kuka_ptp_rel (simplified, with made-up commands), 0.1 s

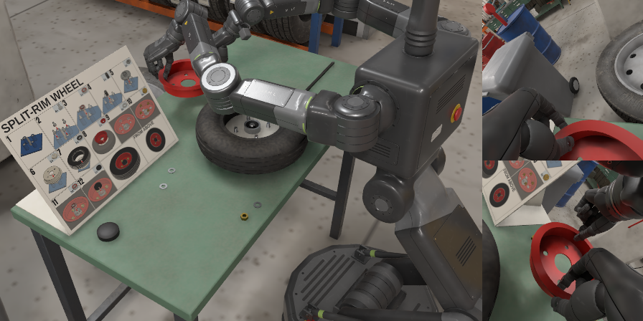R joints 97 11 -89 73 -100 56 -160, 588 76 115, 0 1 -100, 71 71 1, 1, tips 15 35 124, 16 57 126, 7 45 63, -10 43 56, -22 42 51. L joints 89 13 -69 50 36 -93 74, 700 189 113, -1 0 -100, -71 -71 1, 0, tips 15 -35 124, 16 -56 125, 7 -45 63, -10 -42 56, -22 -41 51. Torso joints 248. Base. Camera -351 1027 940, 49 -56 -66, -75 -66 0

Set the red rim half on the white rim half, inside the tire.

R: PTP_REL {A1 1.26, A2 0.75, A3 0.29, A4 2.81, A5 -0.10, A6 1.16, A7 2.27}
R: GRIP(0.3)
L: PTP_REL {A1 0.12, A2 1.95, A3 0.70, A4 4.72, A5 0.40, A6 -3.02, A7 0.91}
L: GRIP(0.0)
